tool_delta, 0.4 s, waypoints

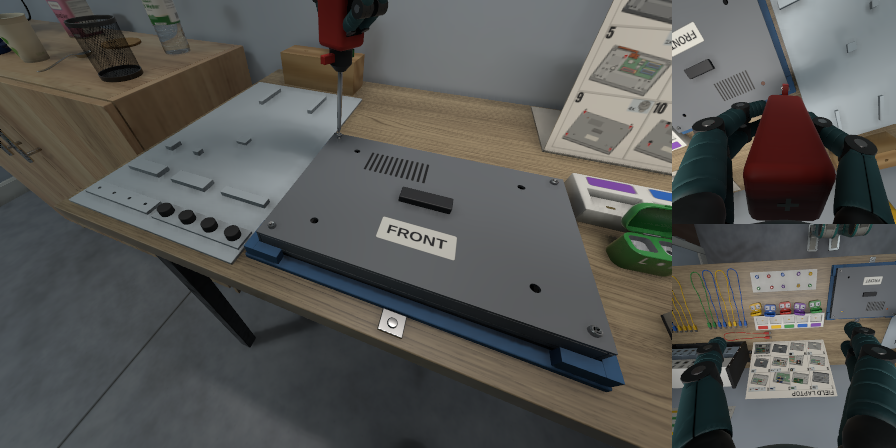R 468 -247 49, 0 100 0, -93 0 37, 126, tips 0 -75 146, 12 74 147, -12 74 147. L 6 52 363, -3 100 -1, -69 -2 72, 35, tips 0 27 145, 12 -25 146, -12 -25 145. Base. Head 22 49. Camera 237, 0 75 66, 100 0 0

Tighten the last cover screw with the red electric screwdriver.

R500500500500500500500 L500500508500500500485t500455475i500539481m500537482 B500500500
